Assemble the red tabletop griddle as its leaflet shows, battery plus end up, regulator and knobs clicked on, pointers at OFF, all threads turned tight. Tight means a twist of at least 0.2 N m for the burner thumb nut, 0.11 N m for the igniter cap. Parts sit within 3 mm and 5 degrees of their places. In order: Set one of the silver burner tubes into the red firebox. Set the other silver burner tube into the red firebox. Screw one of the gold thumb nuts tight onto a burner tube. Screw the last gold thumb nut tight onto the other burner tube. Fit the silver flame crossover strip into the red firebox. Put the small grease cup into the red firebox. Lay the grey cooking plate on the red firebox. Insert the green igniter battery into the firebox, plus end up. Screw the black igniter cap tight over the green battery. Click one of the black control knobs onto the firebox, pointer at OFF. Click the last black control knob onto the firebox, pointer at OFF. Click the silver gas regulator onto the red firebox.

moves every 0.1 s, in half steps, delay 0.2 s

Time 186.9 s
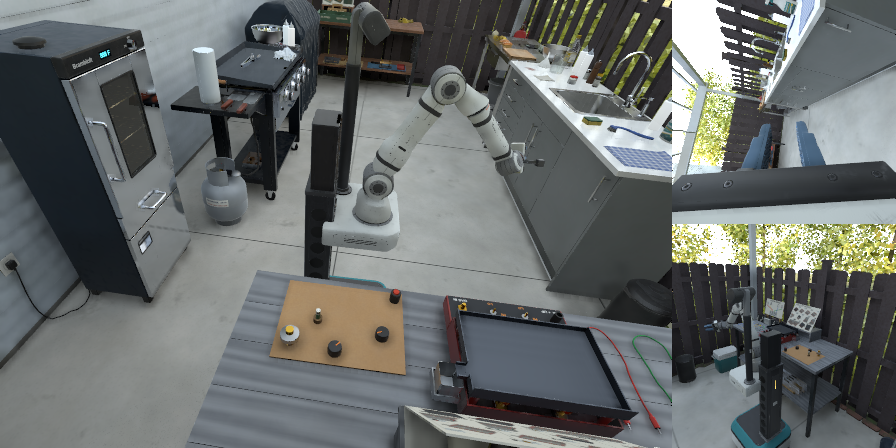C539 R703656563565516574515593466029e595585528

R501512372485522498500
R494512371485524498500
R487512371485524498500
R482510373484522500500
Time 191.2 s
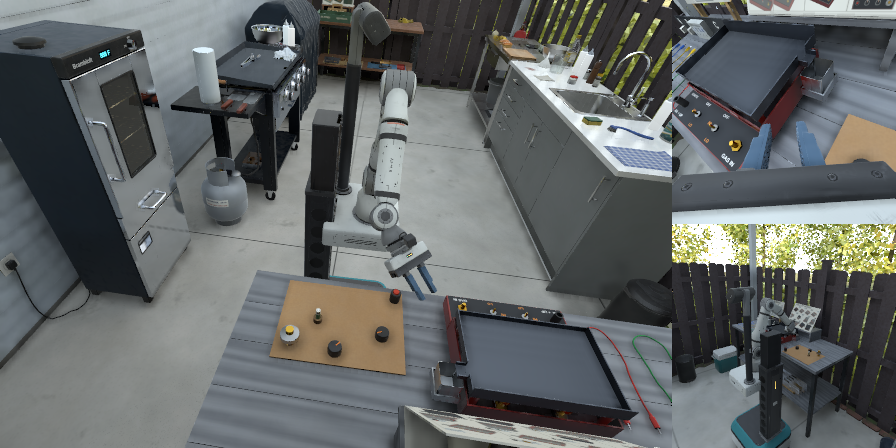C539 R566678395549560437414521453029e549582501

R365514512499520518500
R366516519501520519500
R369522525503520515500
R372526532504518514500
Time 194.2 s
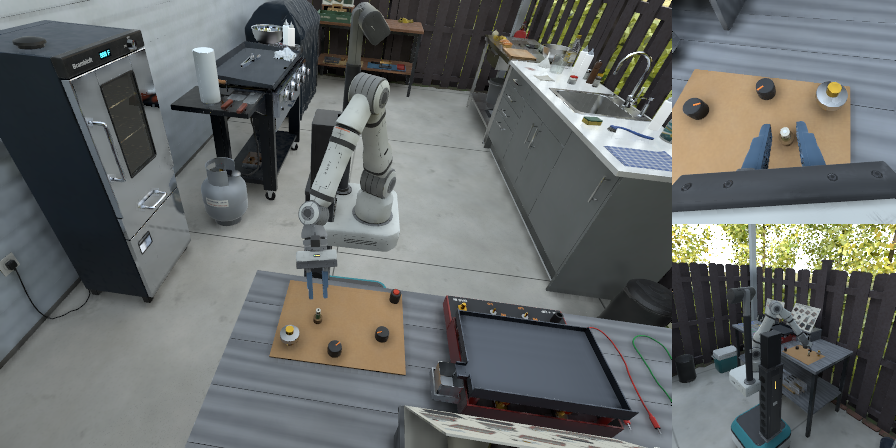C539 R502696404510570430401501487029e531586498

R501526489
R502530488
R503530490
R503528490
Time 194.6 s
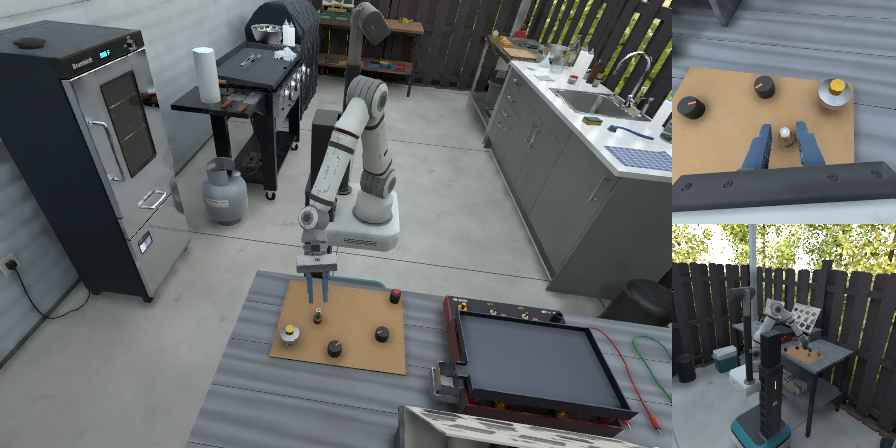C539 R502700403510570430401501487029e529588493

R500526491
R499520493
R500510496
hold
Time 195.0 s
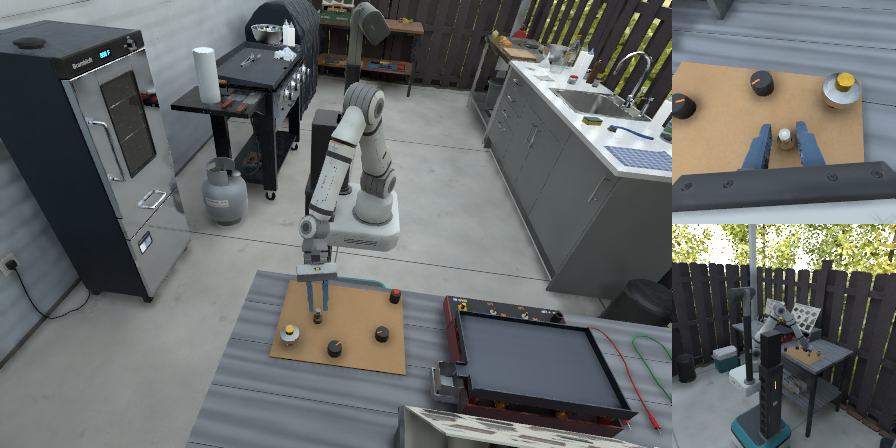C539 R503707400510570430401501487029e526591489

hold
R500500500
hold
R500500500500502500472
hold
R500500500500500500500
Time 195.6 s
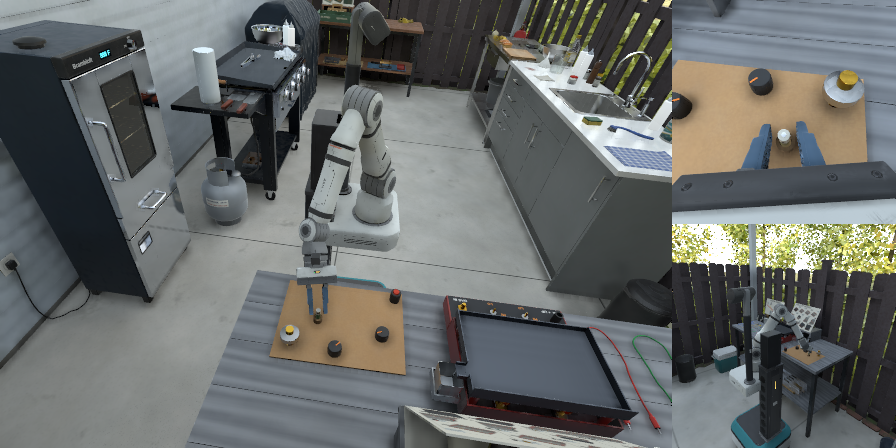C539 R503707400510570430401501487029e526591488

hold
R500500500
hold
hold
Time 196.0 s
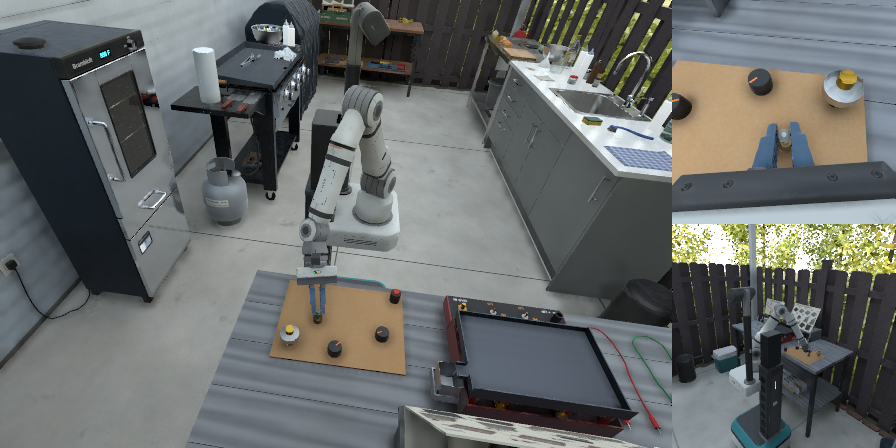C539 R503707400509570429401501487013e526591488

R500492500
R502480501
R503462499
R504448497500498500500
R514442499500496500500
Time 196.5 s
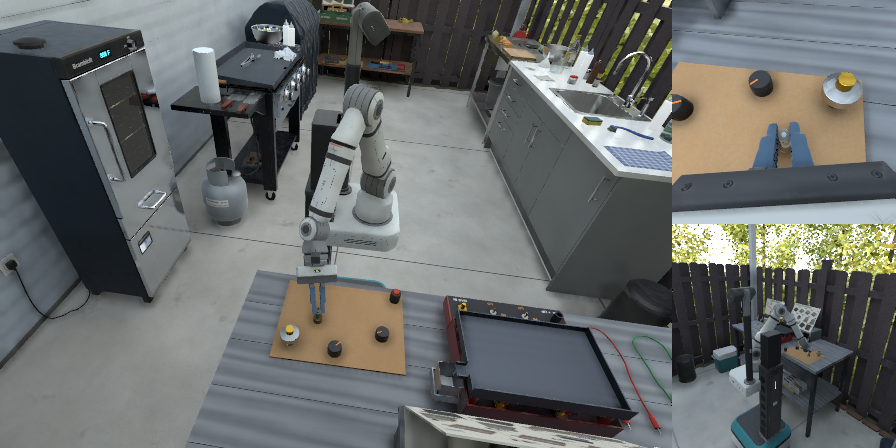C539 R503705400509570430401501487013e527590490

R533440498500494500500
R561448497500490500500
R584458497500486500500
R600468497500482500500
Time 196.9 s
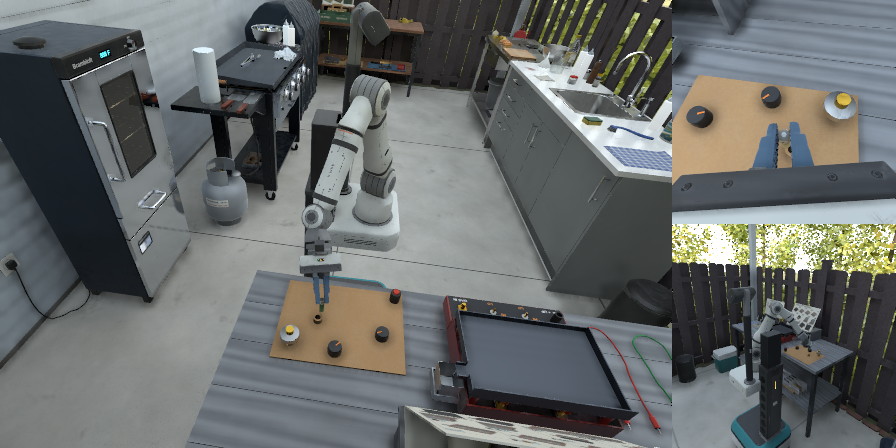C539 R508692400512570430401500484013e535584499

R608476496500480500500
R612484496500480500500
R614488497498480499500
R614490497499478497500
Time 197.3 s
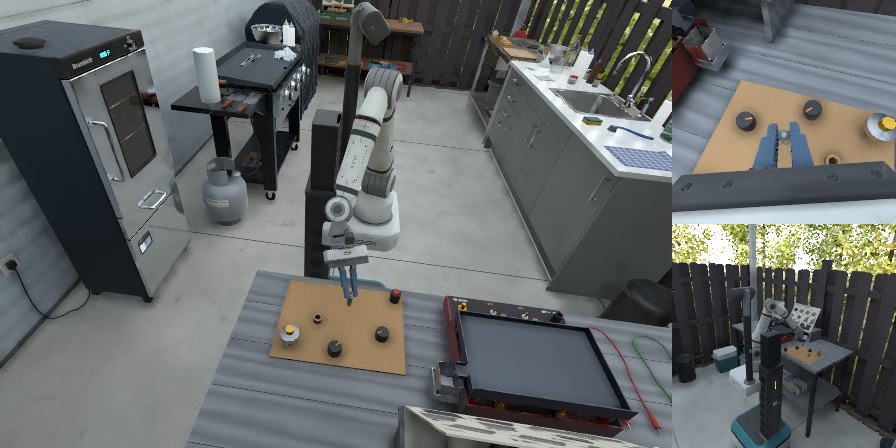C539 R527686399519570432404500473013e542582503

R614490497501478498500
R614492497500480500500
R614492497500480500500
R612490496500478500500
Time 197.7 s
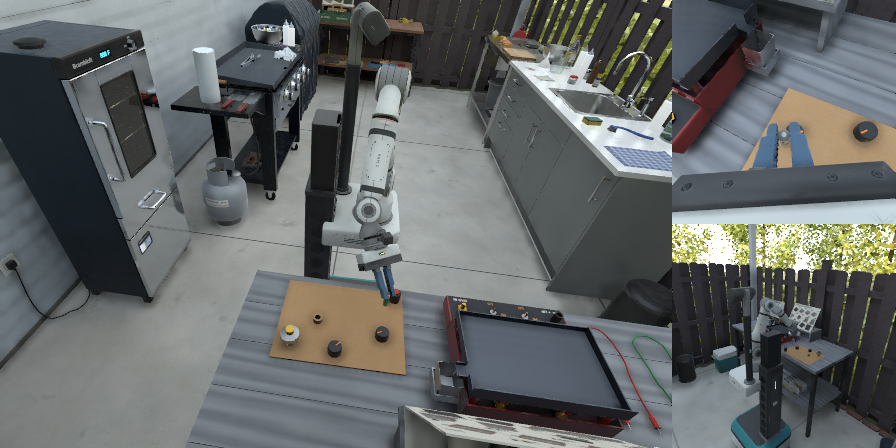C539 R555683398531570436410500457013e550581505

R612490496498478499500
R614490497499480497500
R613492499501480498500
R612492496500478500500
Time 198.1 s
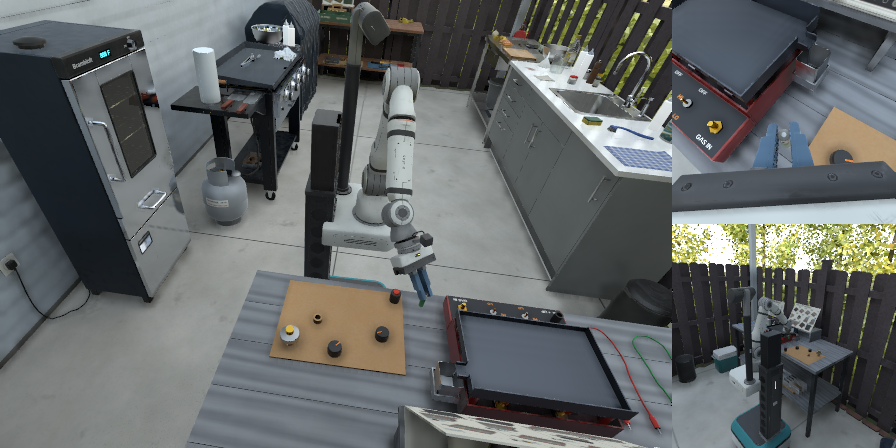C539 R580681398540570441417500444013e555581503

R612490496498478499500
R612490496498480499500
R614490497500480500500
R614490497500480500500
